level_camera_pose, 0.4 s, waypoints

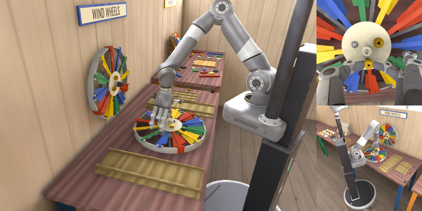R 46 643 1073, -1 100 -2, -44 -3 -90, 20, tips 0 -24 157, 30 100 175, 0 19 160, -30 94 176. Base. Camera 1520, 1 46 89, 100 -2 0
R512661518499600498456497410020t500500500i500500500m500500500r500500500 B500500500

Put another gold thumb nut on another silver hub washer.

R511663518499600498456497410005t500505498m500491496r500501500
